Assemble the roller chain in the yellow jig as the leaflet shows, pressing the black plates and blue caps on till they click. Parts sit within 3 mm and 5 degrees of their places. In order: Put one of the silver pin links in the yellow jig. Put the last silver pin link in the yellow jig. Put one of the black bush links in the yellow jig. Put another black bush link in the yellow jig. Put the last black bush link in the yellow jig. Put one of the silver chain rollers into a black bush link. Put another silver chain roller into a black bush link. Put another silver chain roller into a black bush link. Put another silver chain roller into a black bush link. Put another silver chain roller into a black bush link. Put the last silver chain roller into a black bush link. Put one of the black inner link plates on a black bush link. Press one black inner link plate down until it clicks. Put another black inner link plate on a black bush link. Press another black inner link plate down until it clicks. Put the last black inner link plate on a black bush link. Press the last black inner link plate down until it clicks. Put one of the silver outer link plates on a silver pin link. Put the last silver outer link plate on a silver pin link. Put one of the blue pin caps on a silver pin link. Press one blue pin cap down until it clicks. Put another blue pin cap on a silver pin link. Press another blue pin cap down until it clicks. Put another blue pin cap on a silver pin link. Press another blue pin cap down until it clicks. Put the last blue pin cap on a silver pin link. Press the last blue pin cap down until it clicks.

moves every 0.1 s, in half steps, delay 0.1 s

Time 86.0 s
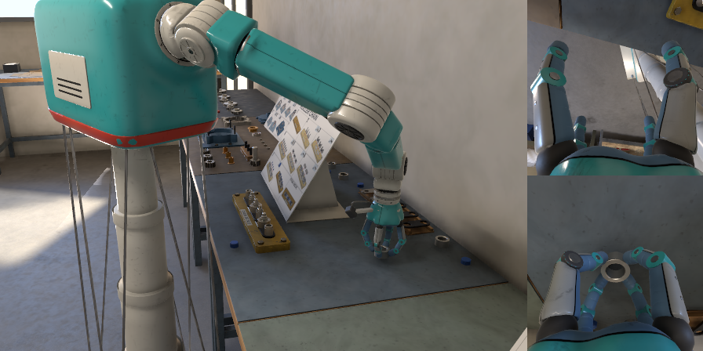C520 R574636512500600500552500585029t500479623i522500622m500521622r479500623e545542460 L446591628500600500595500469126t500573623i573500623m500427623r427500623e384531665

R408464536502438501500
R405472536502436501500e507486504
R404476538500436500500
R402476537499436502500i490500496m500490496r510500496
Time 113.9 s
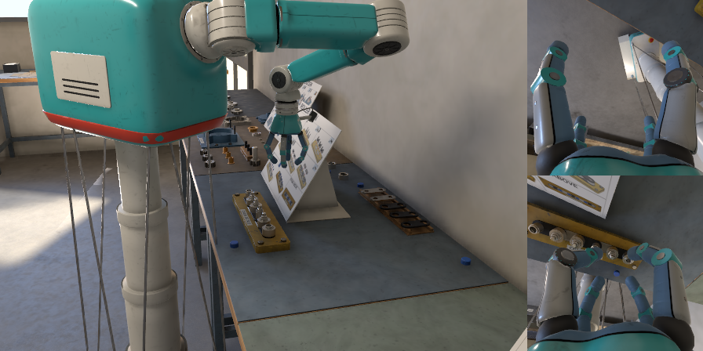C520 R518596555500600500477500403044t500471623i529500623m500529623r471500623e565512512 L432591633500600500599500485126t500573623i573500623m500427623r427500623e362531657

B505484430
B505482431
B504479434
L499498498 B504477438
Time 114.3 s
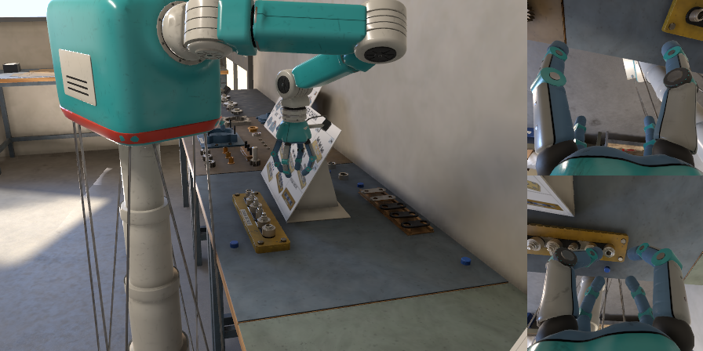C520 R521596535500600500454500411044t500471623i529500623m500529623r471500623e557512483 L458591632500600500592500461126t500573623i573500623m500427623r427500623e395531673

B503474443
B503472450
R500498500 B502470457
B501468466
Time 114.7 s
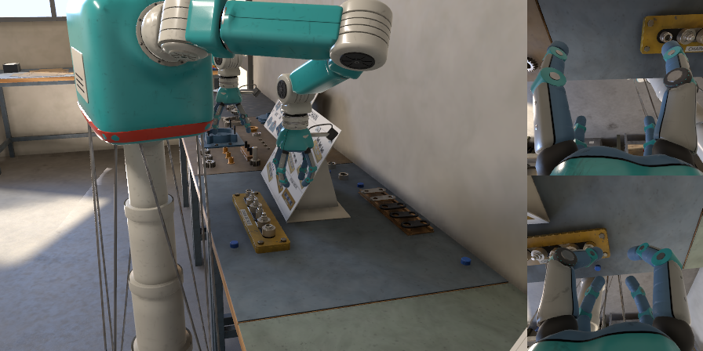C520 R521596519500600500436500424044t500471623i529500623m500529623r471500623e543512459 L479591627500600500582500442126t500573623i573500623m500427623r427500623e428531680

L498498501 B500466474
B499464479
B498463486
B497462493
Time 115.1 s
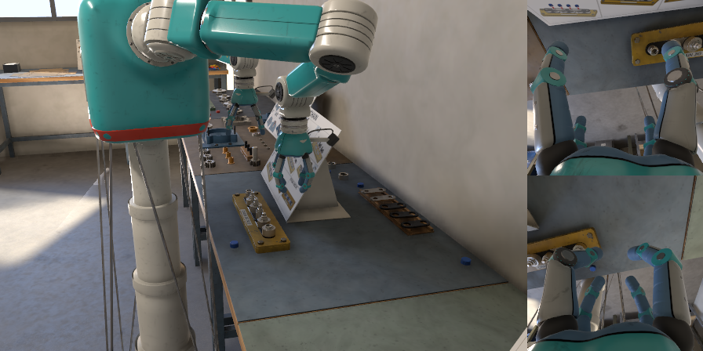C520 R520596511500600500428500431044t500471623i529500623m500529623r471500623e534512448 L490591624500600500575501434126t500573623i573500623m500427623r427500623e447531682

R497496500 B496461497
B495461494
B494461483
B492461467
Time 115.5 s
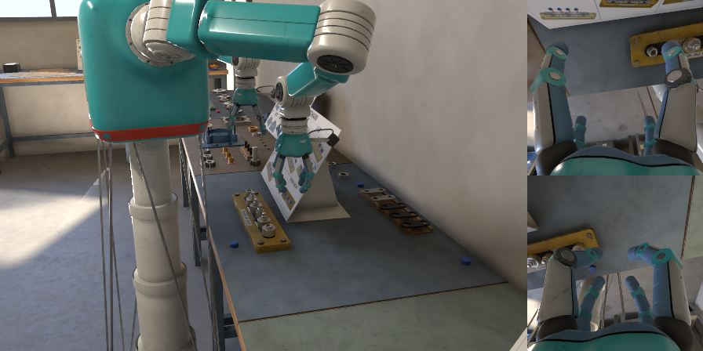C520 R520596511500600500427500431044t500471623i529500623m500529623r471500623e533512447 L490591623500600500575500433126t500573623i573500623m500427623r427500623e449531682

B491461449
B490461431
R496498496 L499496496 B490459424
B490457416
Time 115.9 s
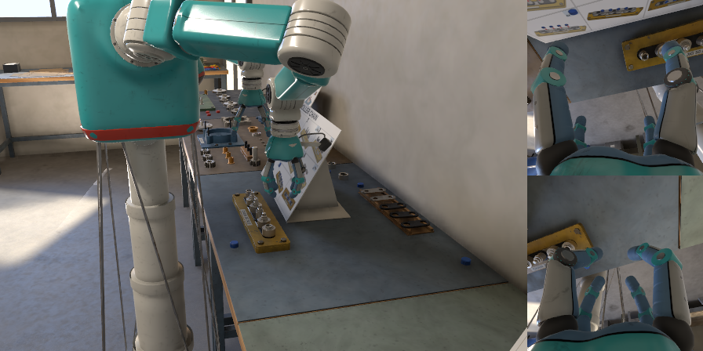C520 R513596502500600500421500439045t500471623i529500623m500529623r471500623e522512439 L496591617500600500567500426126t500573623i573500623m500427623r427500623e459531680

B490457405
R498498499 B491454405
L500498500 B492452406
B493450401
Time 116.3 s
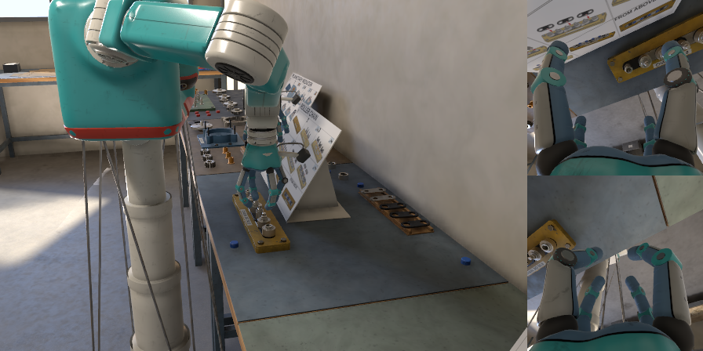C520 R500596488500600500410500457045t500471623i529500623m500529623r471500623e497512424 L507591604500600500551500414126t500573623i573500623m500427623r427500623e483531673

B495448401
R499498497 B497447406
B500445420
R502498501 L500498500 B502443442
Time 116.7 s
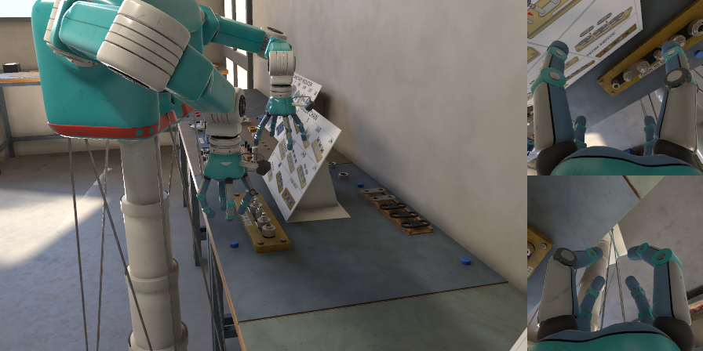C520 R482596474500600500402500480045t500471623i529500623m500529623r471500623e464512413 L517591584500600500528500404126t500573623i573500623m500427623r427500623e510531659

L499498502 B504441472
R504498501 L499500504 B504439498
R503496505 B503438506
L495496505
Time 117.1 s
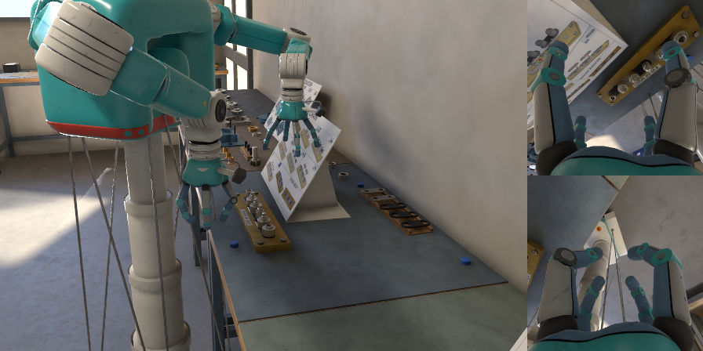C520 R476597468500600500400500491045t500471623i529500623m500529623r471500623e446512410 L523592574500600501517501402126t500573623i573500623m500427623r427500623e526531646

hold
hold
hold
hold
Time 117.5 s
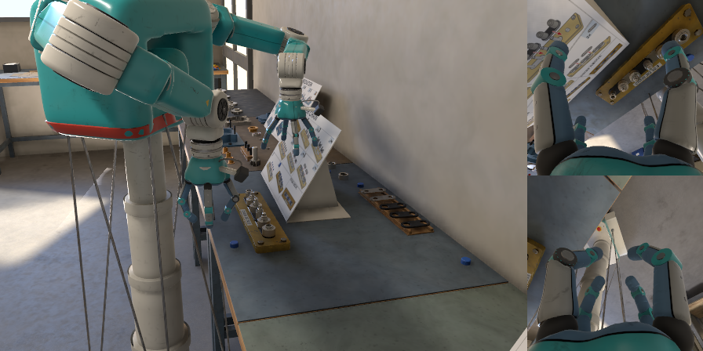C520 R477596469500600500401500490045t500471623i529500623m500529623r471500623e448512410 L522591576500600500518500402126t500573623i573500623m500427623r427500623e525531648

R498498500
hold
hold
hold
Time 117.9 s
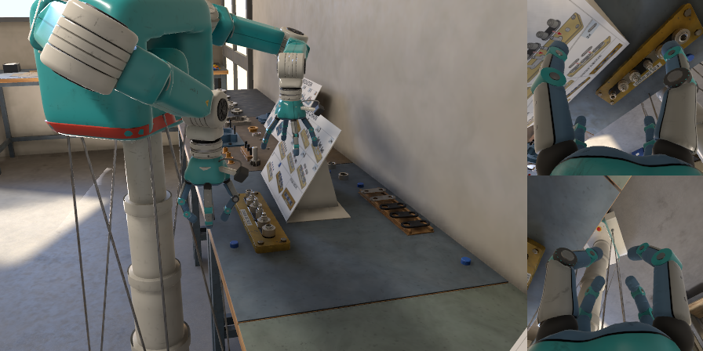C520 R477596469500600500401500490045t500471623i529500623m500529623r471500623e448512410 L522591576500600500518500402126t500573623i573500623m500427623r427500623e525531647

B499500498
B494500488
B487500474
B483499463
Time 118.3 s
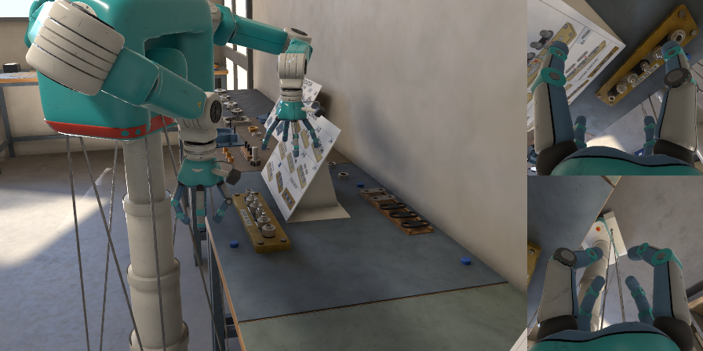C520 R473597468500600500400500492045t500471623i529500623m500529623r471500623e442512410 L521592574500600501516501401126t500573623i573500623m500427623r427500623e526531645

R495496503 L498496502 B478500433
R496498499 B475500423
L501498496 B476499420
R498498500 B480497425
